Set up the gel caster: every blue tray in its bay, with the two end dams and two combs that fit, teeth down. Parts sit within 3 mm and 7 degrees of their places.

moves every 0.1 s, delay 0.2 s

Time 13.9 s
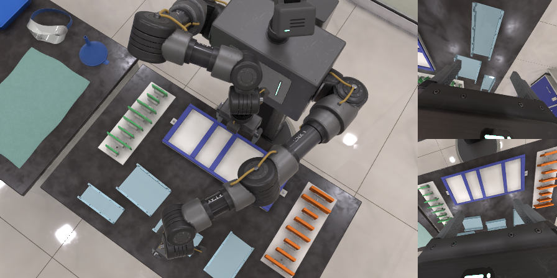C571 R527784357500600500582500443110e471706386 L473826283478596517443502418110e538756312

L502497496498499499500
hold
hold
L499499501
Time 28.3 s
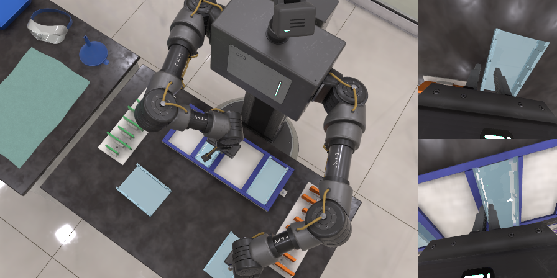C571 R517857364494599508418490556006e468757361 L533859261500600500420500560030e582762285

R500503499493500496500 L499508500
R500504500
R500504501 L500502499500500501500
R500503501
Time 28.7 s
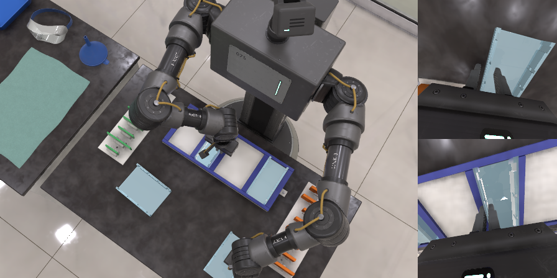C571 R517858364500600500417500556006e464759362 L532861261500600500420500560030e581764285

hold
hold
hold
hold
R500500500500500500514 L501499500500500500470
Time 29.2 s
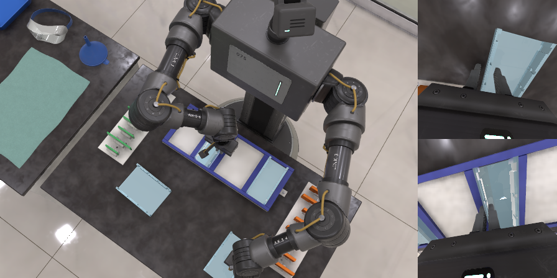C571 R517859364500600500417500556006e464759362 L532861260500600500420500560030e582764285

hold
hold
hold
hold
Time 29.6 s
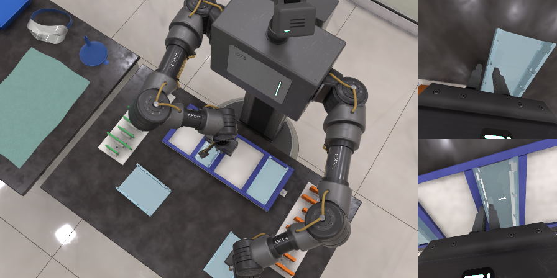C571 R517859364500600500417500556020e464759362 L533861260500600500420500560011e582764285

hold
R500496500 L500496500
R500488500 L500487501
R498478499500499500500 L499476502
R495471498500497500500 L498468505
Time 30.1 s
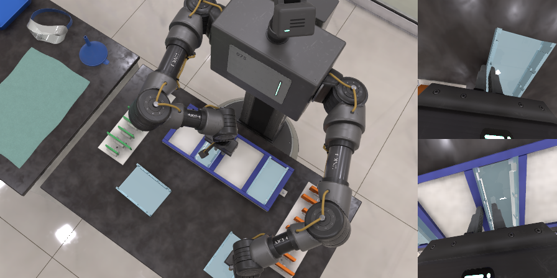C571 R517858364500600500417500556020e464758362 L533861260500600500420500560007e583762285

R487473493500493500500 L496466514
R476483487500487500500 L493470527
R468493481500483500500e473490515 L489479539501500500500
R465499479500481500500e474494515 L485489547
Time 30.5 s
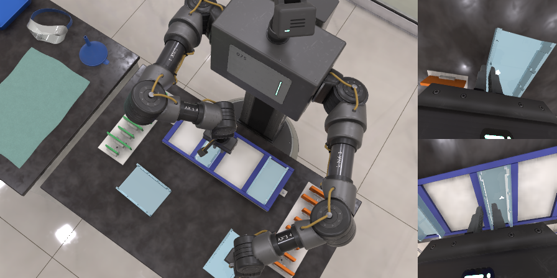C571 R513848362500600500414500551020e458749366 L532849264499600500420500560007e585754286

R465500479500481500500e476496515 L484496553502499500500e491494503
R465500479500481500500e478498514 L484498557
R465499479500481500500e481497513 L484498557502499501500
R465500479500480500500 L484499557
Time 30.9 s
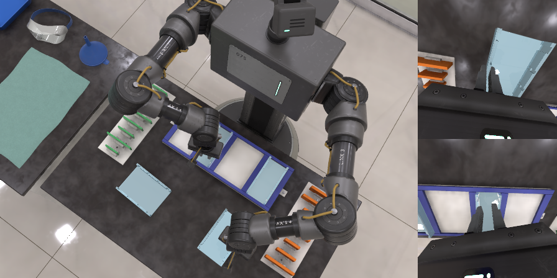C571 R500847354500600500404500527020e449748372 L526845283500600500419499559007e582751287

R465500479500480500500 L484500557
R466500479499481500500 L484500556502500500500
R465500479499481500500 L484499557
R465500479500480500500 L484499557502499500500
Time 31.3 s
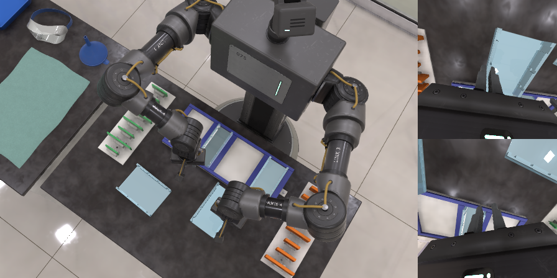C571 R486847345500600501400500500020e442747377 L520844305499600501419498559007e573752289

R465500479500480500500 L484499557
R465500478499480500500 L484499557502499501500e464501519
R465500478499481500500 L484499556e464500521
R466499479500481500500 L484499556e463502523
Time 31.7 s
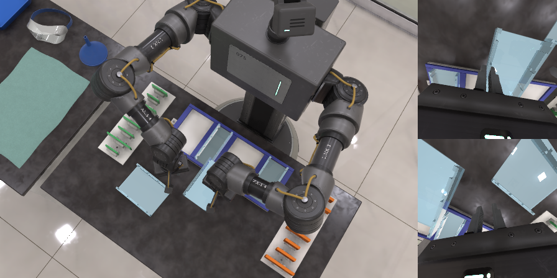C571 R472847336500600500404500473020e439747379 L513844328499600503418497558007e559753296

R467500479500481500500 L484499556501500501500e462503527
R466500479499480501500 L484499557502499501500e462501531
R465500479499480501500e503506496 L484500557e463502532
R465499478499481500500e501513495 L484499557
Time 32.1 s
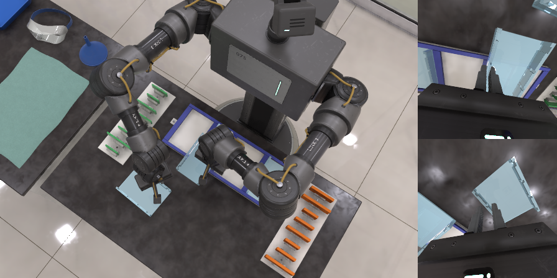C571 R458847328500600501414501449020e440747379 L507844350497600504418495557007e544753306

R466502479500482500500e503517493 L485505552501500501500
R468507481500482500500e506520490 L487515543
R476512485500486501500e507521490 L492523529
R487517491500492501500e504521493 L497524514
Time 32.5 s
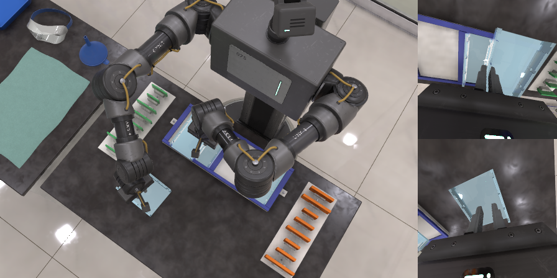C571 R444847319500600500430500428020e442753376 L500845372497600506418494556007e530756320

R496516497e499516498 L500518503
hold
L500502500
hold
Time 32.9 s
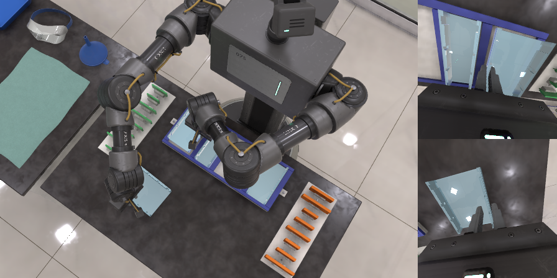C571 R439853316500600500438500422020e442759374 L499854377497600506418494556007e527762323

hold
R500503499500500500510 L501502500501500500500
R500506499 L501504500
R501508500 L500505500
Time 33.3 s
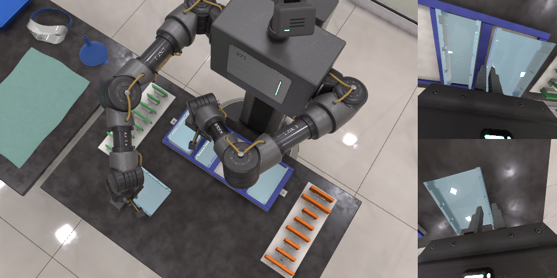C571 R439853316500600500438500422020e443759374 L499854378497600506418494556007e527763323

R500508500 L500505500
R500508500 L500503497
R500508500 L501501495
R501508500500499500500 L501500495498499500500
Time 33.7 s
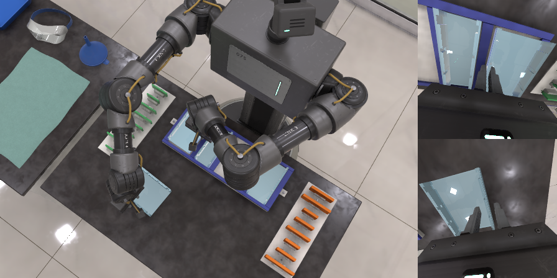C571 R439857316500600500438500422030e443762373 L499856377497600507418493556007e528765323

R501508501 L501501498496500499500
R500508501 L500502500495500498500
R500507501 L500503500495500498500
L500504501496500499500
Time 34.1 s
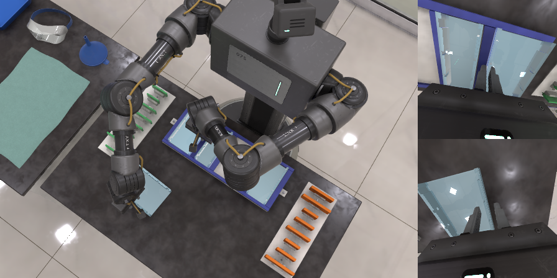C571 R439860316500600500439500421030e443764373 L499857376498600504417496556007e526764325

R500501499 L500504501
L500503502500500500500
hold
L500501501
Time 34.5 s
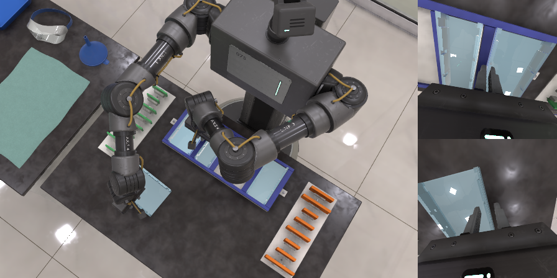C571 R439861316500600500439500421030e443765373 L499858376499600500417500556007e524764328

hold
hold
R500500500500500500470 L500501501500500500514
hold
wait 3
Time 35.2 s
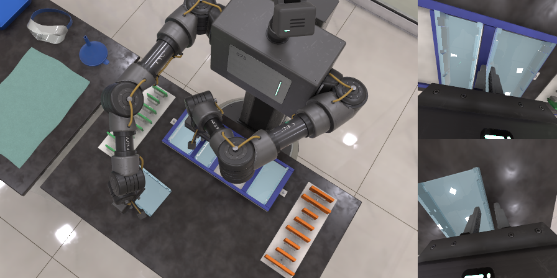C571 R439861316500600500439500421018e443765373 L499859377500600500417500556020e524764328

hold
R500495500 L500495500
R500486500 L500487500
R502475501500501500500 L502477497500501500500
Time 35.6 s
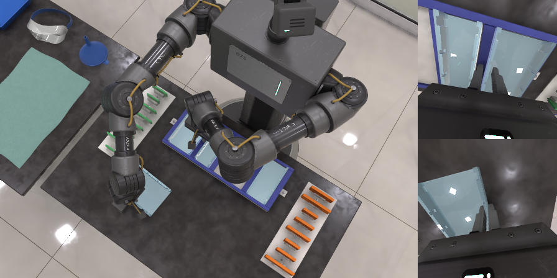C571 R439861316500600500439500421006e443765373 L499858377499600500417500556021e524764328

R504467502500502500500 L506471491499503500500e508473493
R511466506500505500500 L513474478498508501500e515464487
R521470511501510499500 L521485464497514503500e524468475
R530480516501515499500 L527494453497518503500e531480466
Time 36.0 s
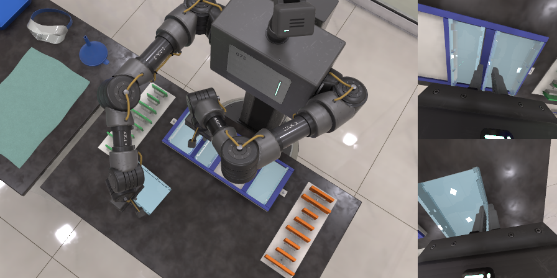C571 R441850317500600499436499423006e442756375 L501848373499600498420500560021e528754325

R536489519502518500500 L529499450497519504500
R540496521502520500500 L530500449496520504500
R540499521502520499500 L531500452496520504500
R540499521501520499500 L532499453497519504500
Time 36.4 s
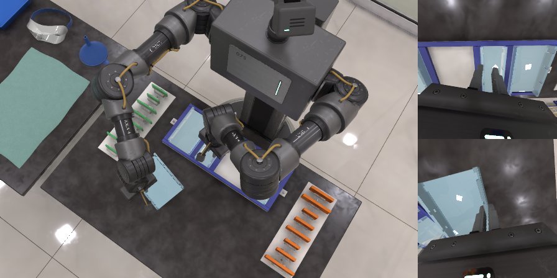C571 R454844324500600501420500440006e438752378 L512847354492600495438499579021e542748310

R539499521501520499500e501497500 L532499455497519505500
R540499521501520499500e504495498 L533500456497519505500
R541499521502520499500e506497496 L535500458498520505500e571512464
R541499522502521499500e506500495 L536499460498520505500
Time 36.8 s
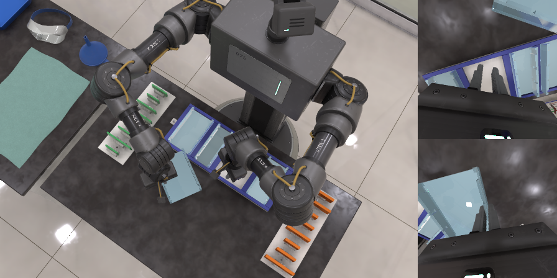C571 R470844332501600501406501465006e438752379 L525847335484599494462500592021e564749294

R541499521501521499500e509495494 L537499461498520505500
R541499521501520498500e513494492 L538499464499520506500
R540498521501520498500e512496492 L540499467499520506500
R540499521501521498500 L543499470500520506500
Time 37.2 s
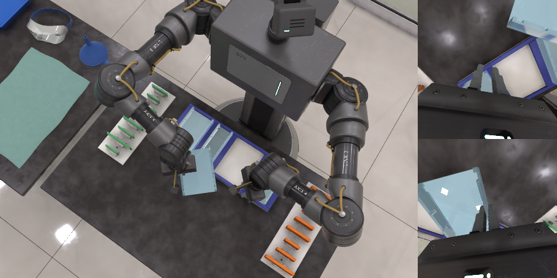C571 R486844341502600502400502493006e442750376 L539846320476597498488500599021e597755284

R540499521501521499500 L544499474500520505500
R540499522501520499500 L546499477500520505500
R540499521501520499500 L548499480501520506500
R540499522501520498500 L551499481501520506500
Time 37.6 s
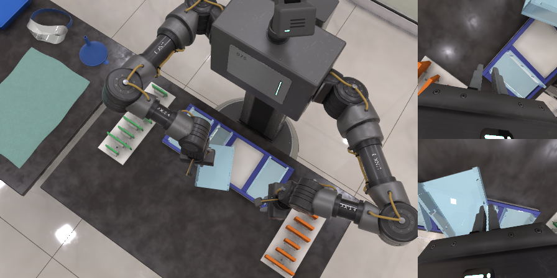C571 R502844349504600502402504521006e448752372 L557846309469595505516500599021e634761287

R540499521500520499500 L551499483502520505500
R538505519500519499500 L550500484502520505500
R532515516500517499500 L548501484502519505500
R523523512501512498500 L540504487502516504500
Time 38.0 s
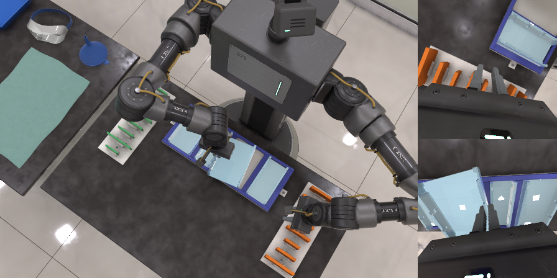C571 R517844357505600500412505547006e457754366 L577846302464592517542500591021e661766300

R511524506500506499500 L526510491501511502500
R502518502 L512512496
R499509501 L504507499500502500500
hold
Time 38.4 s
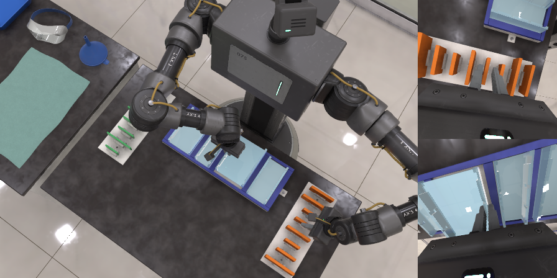C571 R524853360506600500418505556006e463762362 L589849298464590524556500583021e668769306

hold
hold
hold
hold
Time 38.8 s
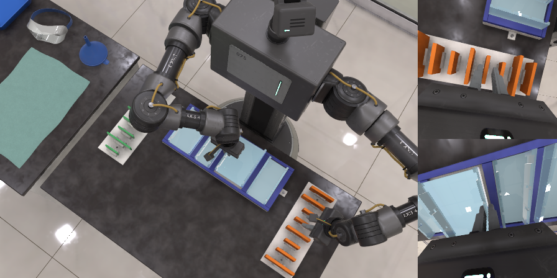C571 R524854361507600500417505556006e463763362 L589849298463590524556500583021e668769306

R499500500 L499500500
L499500500
L499500500
R500499500500500499500
